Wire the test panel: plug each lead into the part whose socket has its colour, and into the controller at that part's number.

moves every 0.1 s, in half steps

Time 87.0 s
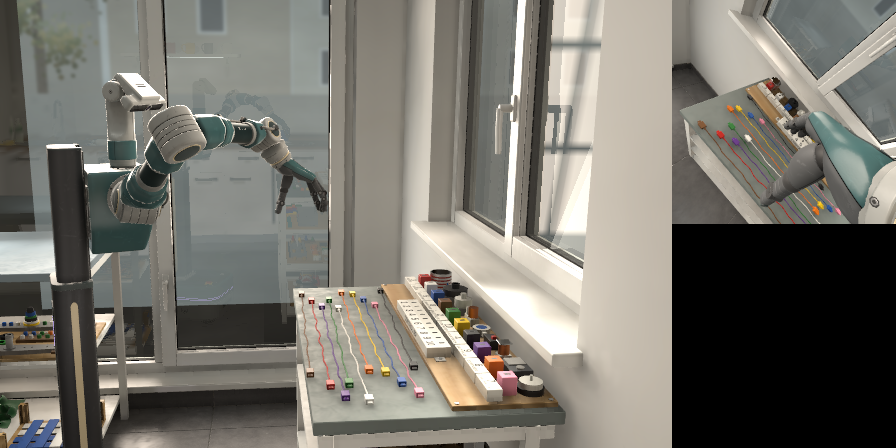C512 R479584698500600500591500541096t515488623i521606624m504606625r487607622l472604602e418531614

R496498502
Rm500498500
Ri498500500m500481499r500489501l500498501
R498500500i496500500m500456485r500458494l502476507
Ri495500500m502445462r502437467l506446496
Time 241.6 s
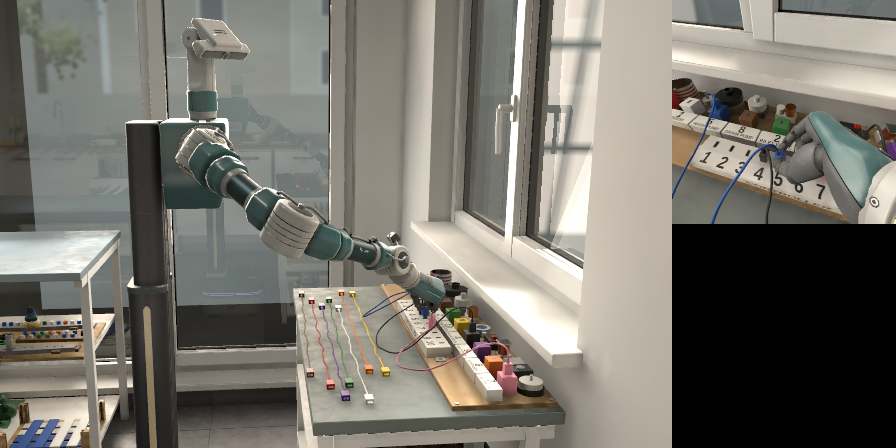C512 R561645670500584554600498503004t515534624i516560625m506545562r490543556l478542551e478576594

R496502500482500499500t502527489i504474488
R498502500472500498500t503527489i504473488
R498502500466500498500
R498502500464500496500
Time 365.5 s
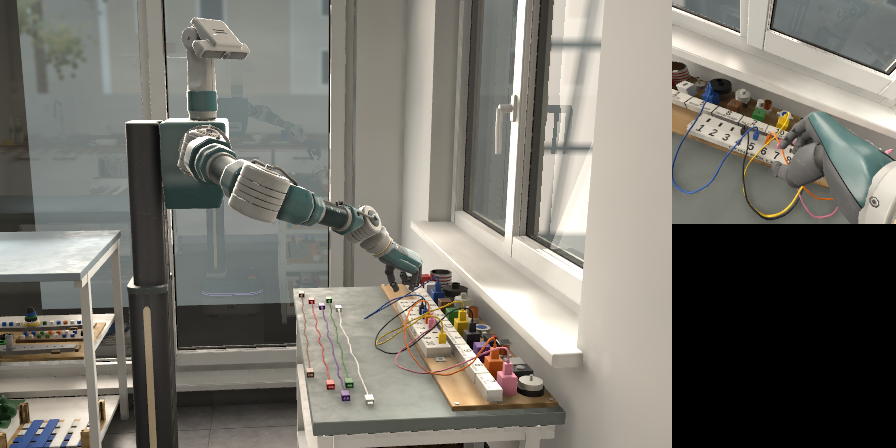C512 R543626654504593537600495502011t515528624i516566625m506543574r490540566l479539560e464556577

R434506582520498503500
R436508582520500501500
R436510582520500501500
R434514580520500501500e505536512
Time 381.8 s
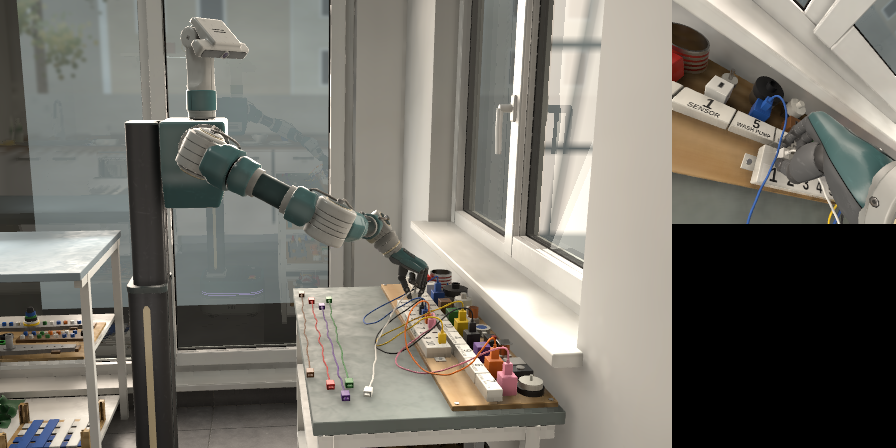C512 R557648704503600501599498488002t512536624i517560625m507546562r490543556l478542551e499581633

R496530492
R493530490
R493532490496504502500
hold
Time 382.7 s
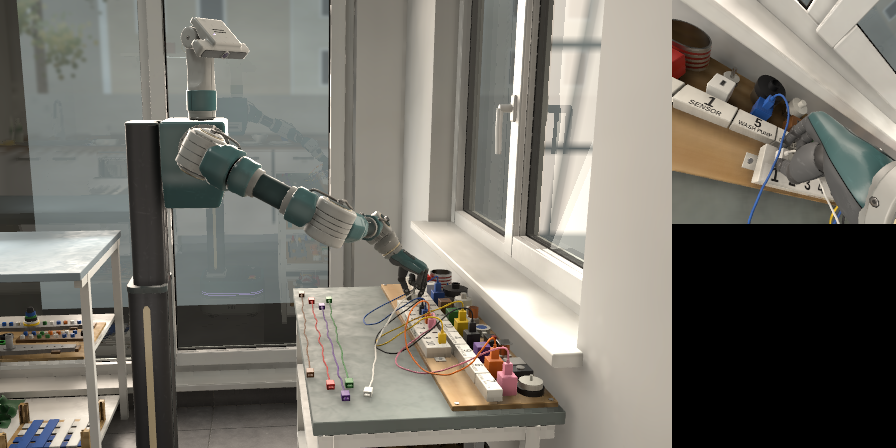C512 R557649704502600500599498488003t512535624i517560625m507545562r490543556l478542551e499581634

R498494500
R498494500
R498494500
hold
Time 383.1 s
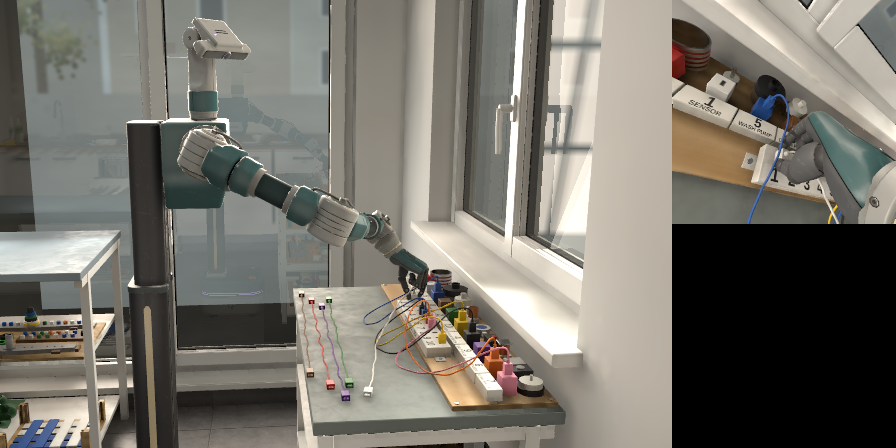C512 R557649704502600500599498488003t512535624i517560625m507545562r490543556l478542551e499580634

hold
R498498502
R500500502t507535483i506466482
R498500502t506526489i504474488m500499503r500499502l500499501
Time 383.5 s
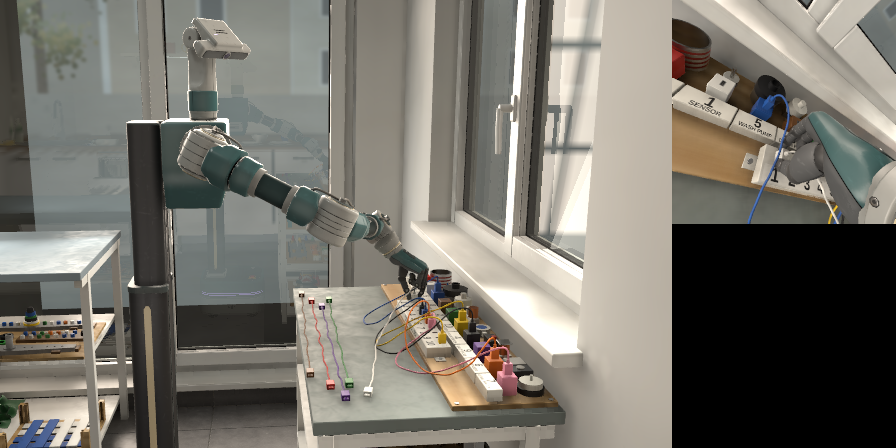C512 R557649705502600500599498488003t512535624i517559625m507545562r490543556l478542551e499580634

Rt504508497i501491497r500498505l501498505
Rt503495500i499504500m500497508r500496507l500499506
Rt503494500i499506500m500499510r500498507l501499507
Rt503494500i498506500m500500509
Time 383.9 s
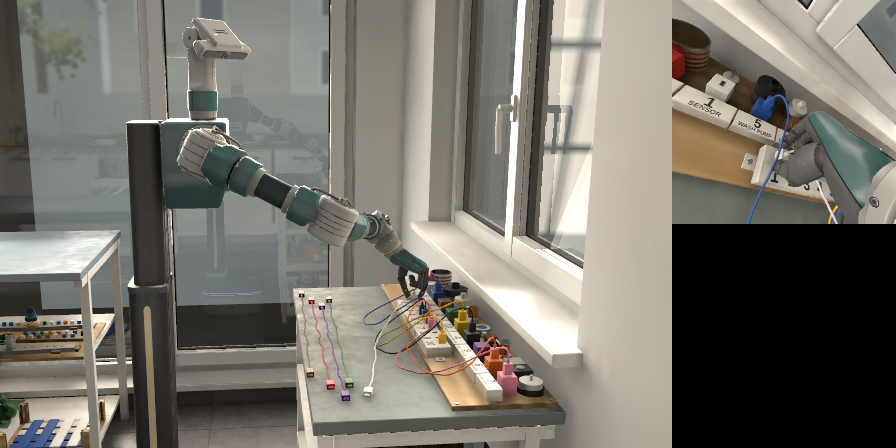C512 R557649704502600500599498488007t514531624i516563625m507542570r490540563l478540557e499580634

R498502502m499502506r500501503
Rt500499500i500501500m499501505r500500502
R498498500i500499500m499501504
R496478496
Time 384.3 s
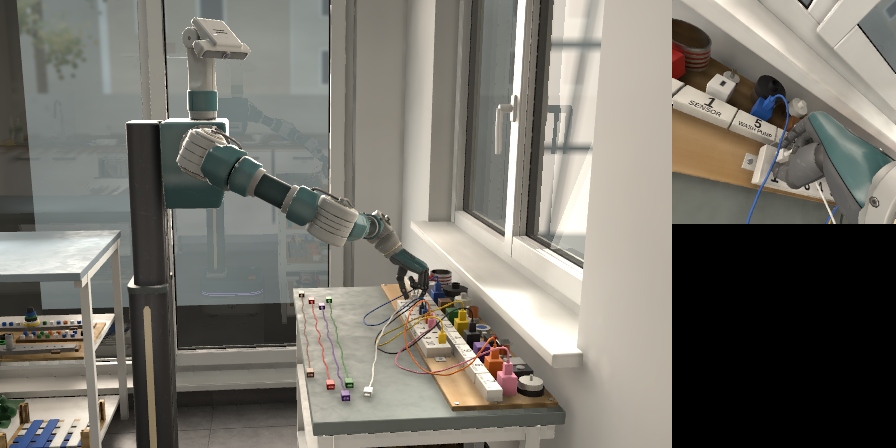C512 R557649705502600500599498488013t515527624i515567625m506543576r490540566l479539559e499580634

R495454488t500501500
R488442465m500501501
R479442439m500500498
R472452419496500502500e484466423
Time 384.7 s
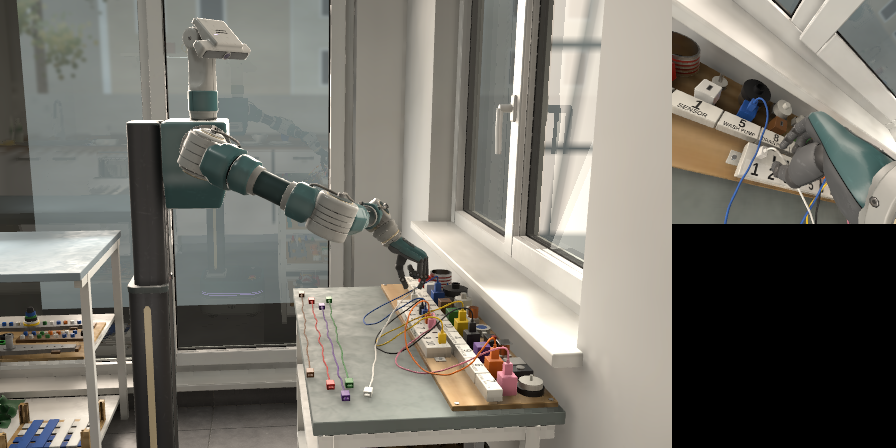C512 R555638697502600500599498488012t515528624i515566625m506544577r490540566l479539559e499576624

R469464412492500502500e478466421
R469476408488502501500m500500499e472474425
R469484406488502501500e466478428
R467488406486502503500e462478430
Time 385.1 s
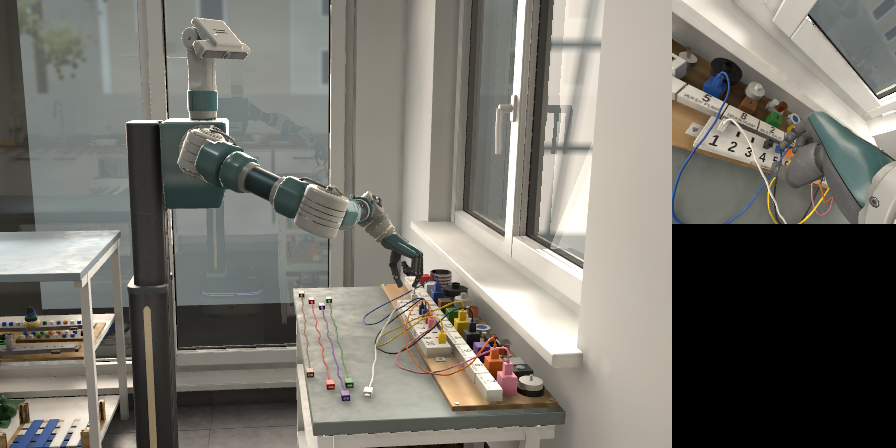C512 R549632677501600493599498487011t515528624i515565625m506544575r490540566l479539559e493570608

R467490406486502503500e460478436
R469494406486502503500e456478436
R469496406486502503500e453478439
R467498406484502501500e451476443
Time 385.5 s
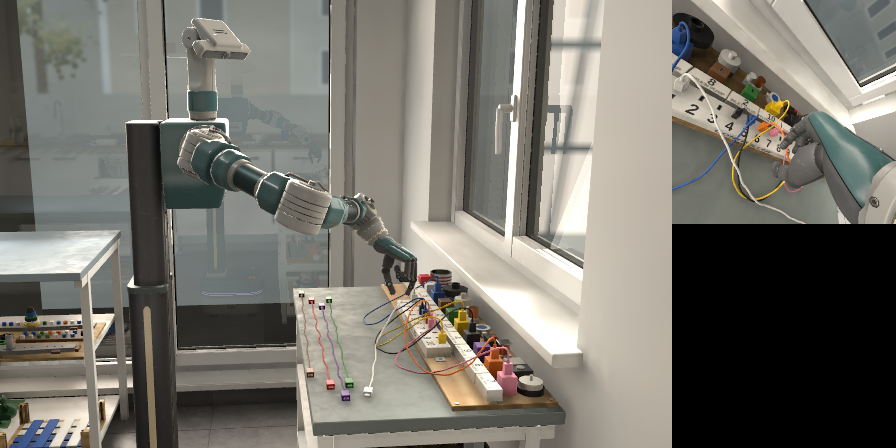C512 R542630656499599483599498486011t515528624i515565625m506544575r490540566l479539559e483565594

R469498406484502501500e447478445
R469500406484502503500
R469502404484502503500
R467502404484502501500
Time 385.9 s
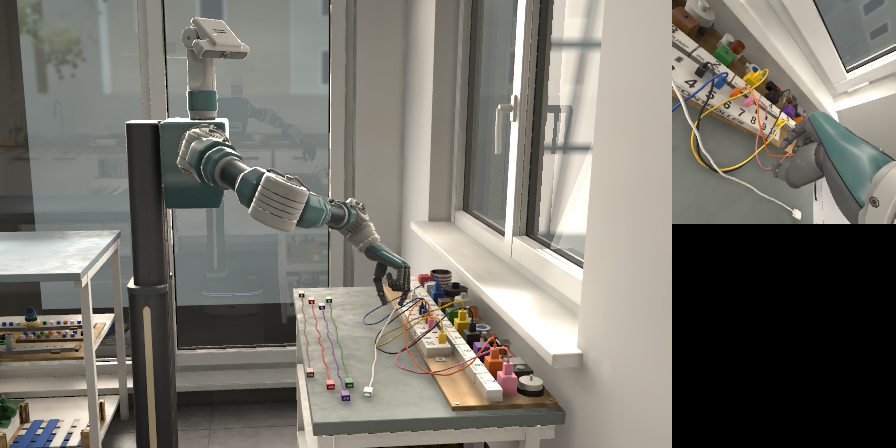C512 R536630637498596473599498485011t515528624i515565625m506544575r490540566l479539559e472561583

R467504404484502501500
R467506406486502503500
R469510406486502503500
R469514406486502501500
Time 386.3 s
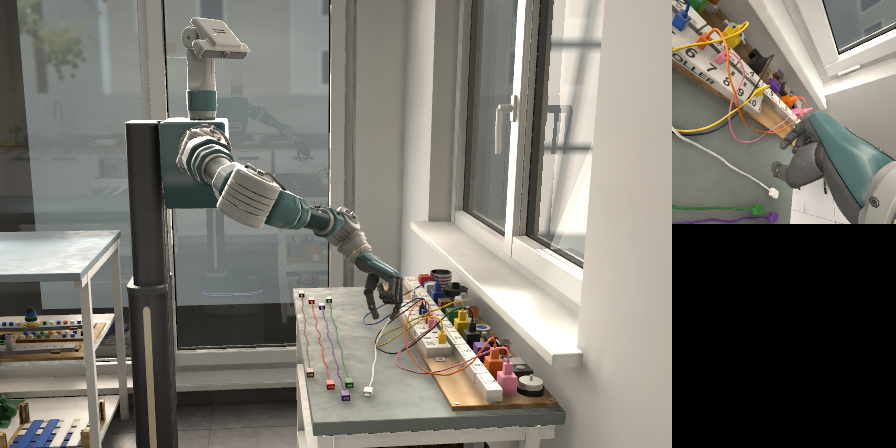C512 R529631612496592462599497484011t515528624i515565625m506544575r490540566l479539559e458557575

R469518406486502501500
R469524408488502501500
R471534411490500501500
R474550427494500500500
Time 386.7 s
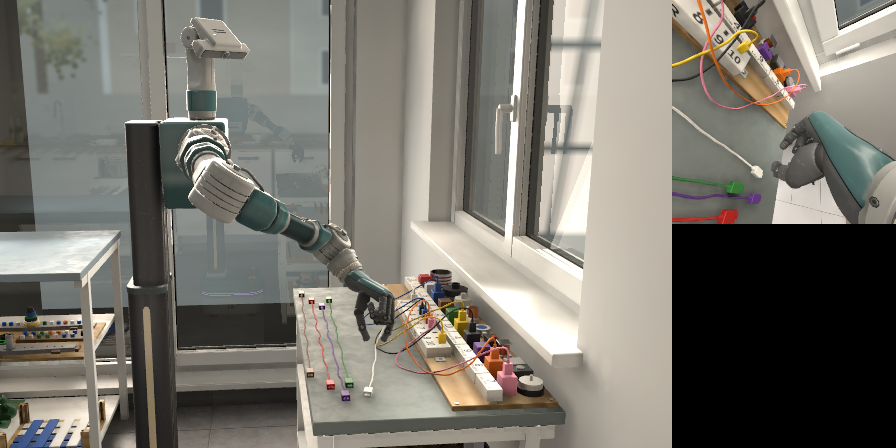C512 R523636592496588454599496484011t515528624i515565625m506544575r490540566l479539559e447553570

R479562445
R488560469
R495548486
R498528498
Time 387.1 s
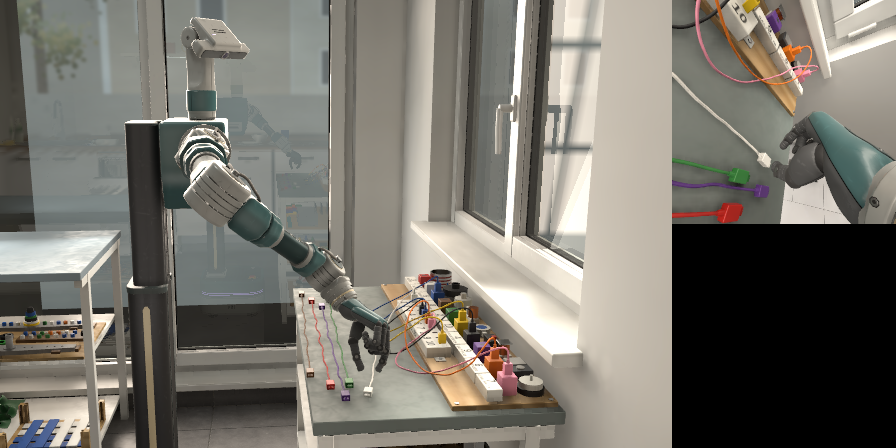C512 R520647583495588453599496484011t515528624i515565625m506544575r490540566l479539559e447555570

hold
hold
hold
R498498502
R498500502496500500500
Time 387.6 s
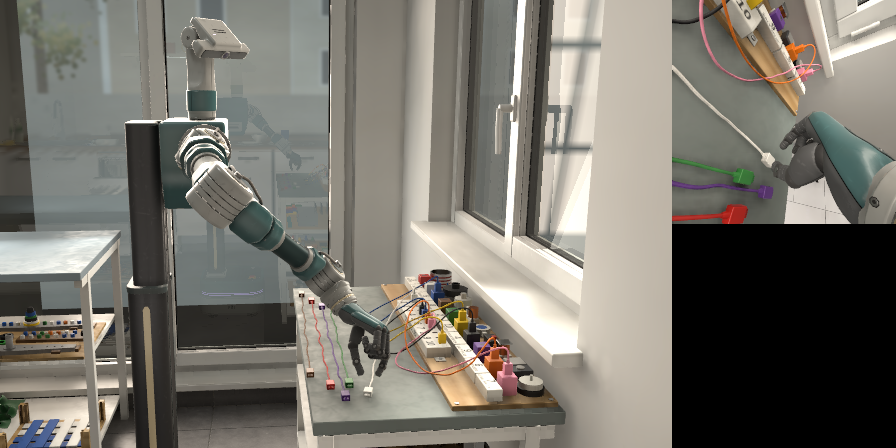C512 R520650583495588453599496484011t515528624i515565625m506544575r490540566l479539559e447556570

R498510498484502503500e525510509
R498520494470502506500e545522518
R500526496464502506500e549536523
R500528500464504506500e550542527
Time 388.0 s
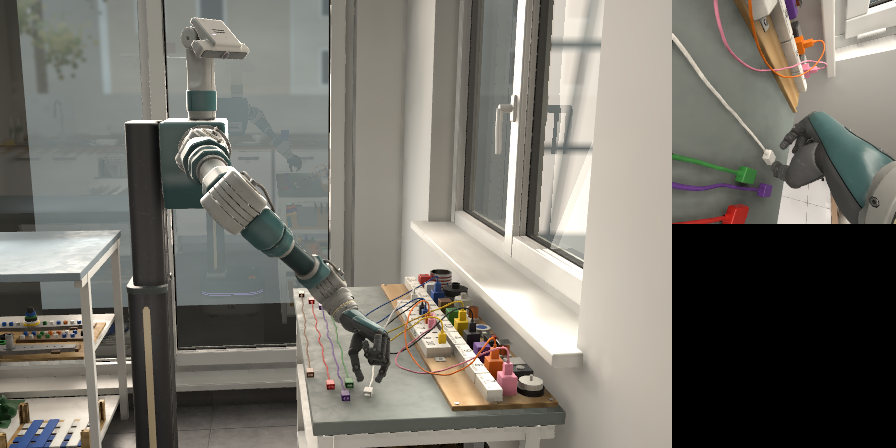C512 R520653581492578438598497483011t515528624i515565625m506544575r490540566l479539559e455560574

R498530502474504503500
R498528504484502503500
R496518502
R496506502498500500500
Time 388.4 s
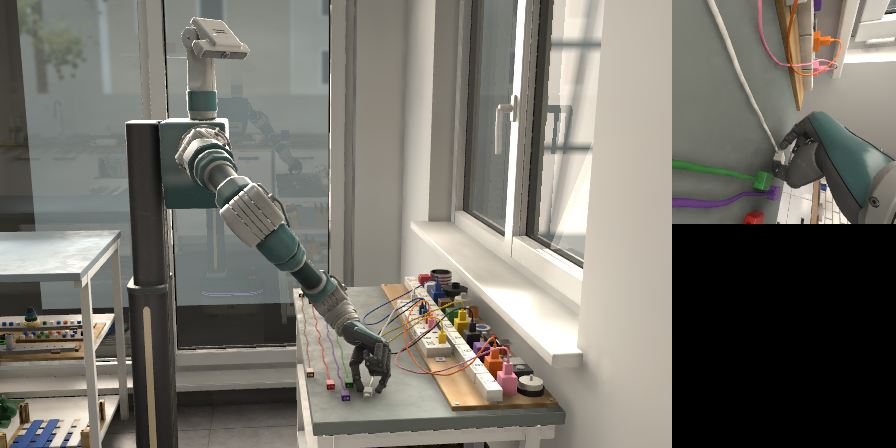C512 R520659581489569428598497482011t514528624i515565625m506544575r490540566l479539559e461566578

R496500500t501500501
R496500500
Rt501500501i500498500
Rt501504500i500495500
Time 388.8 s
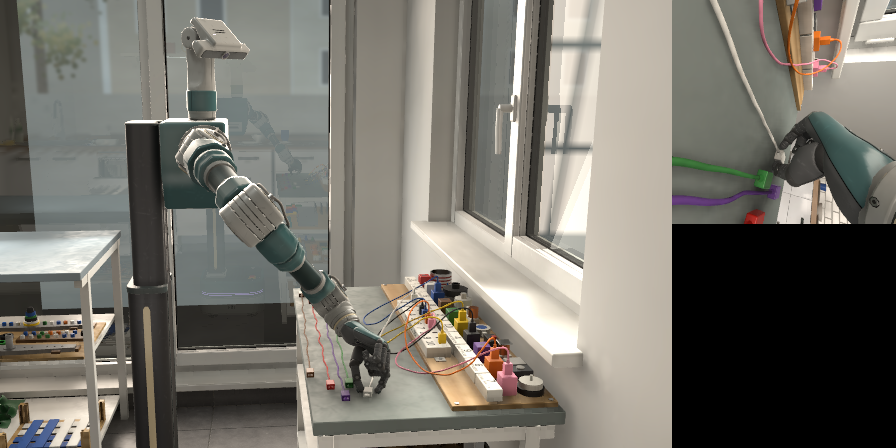C512 R519659581489569428598497482010t514529624i515565625m506544575r490540566l479539559e461566578

Rt501505500
Rt501505500i500495500
Rt501501500i500498500
Rt502505498i501495498m500500499r500500499
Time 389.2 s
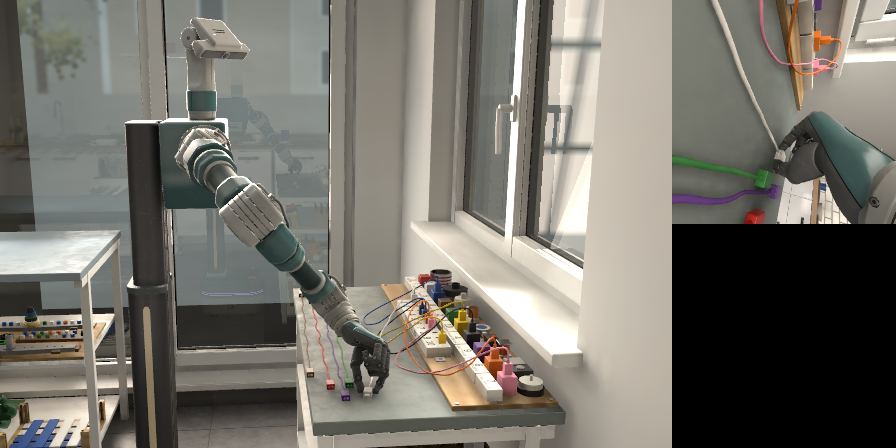C512 R519659581489569428598497481006t514532625i515561626m506544575r490540566l479539559e461566578

Rt502510497i501490497m500500497r500500497l500500497
Rt502514496i502487496
Rt502513496i502488496m500500497r500500497
Rt502513496i502487495m500500497r500500497l501501498
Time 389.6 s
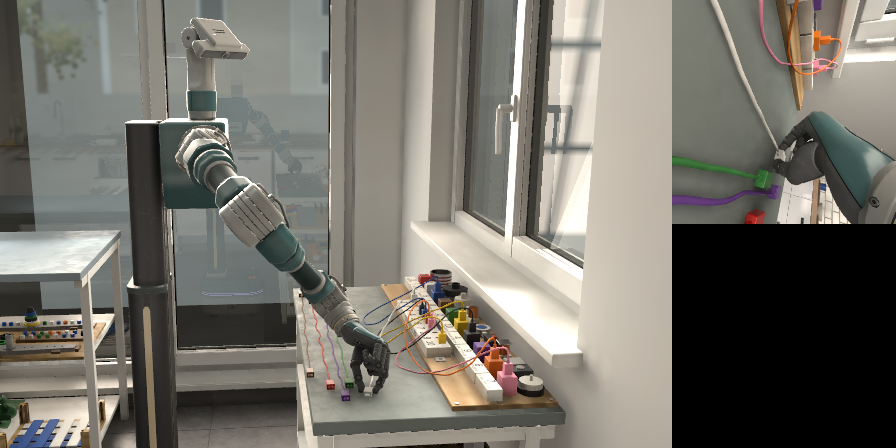C512 R519659581489569428598496482004t514533624i516560625m506544571r490540563l479540557e461566578

Rm500500497r500500497l501501498
Ri502487496m500500497r500500497l501501498
Rm500500497r500500497l500500498
R498496502t503515495i503485495m500500497l500500498
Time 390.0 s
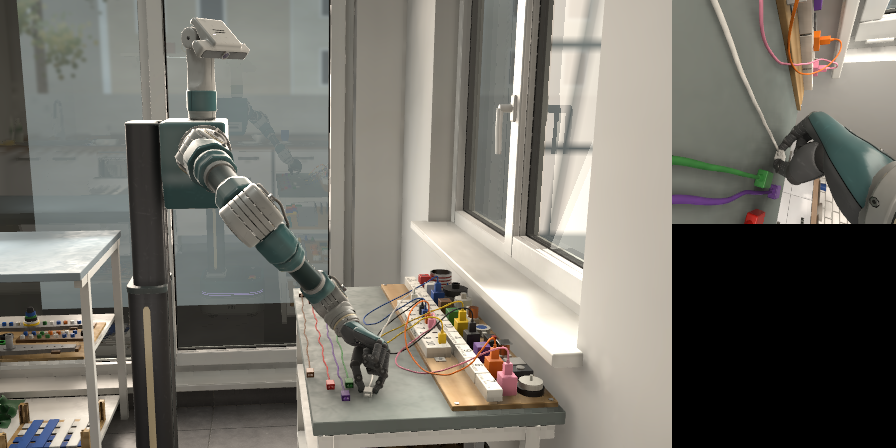C512 R519659581489569428598497482004t514533624i516560625m506545568r491540559l479540554e461566578

R498476504t503520493i504480492m500500497r500501498l500500498
R498450508t503518494i503482493m500500497l500501498
R495426520t502511497i501488496m500500497r499501498
R494414536t502509498i499491497m500500497r499501499
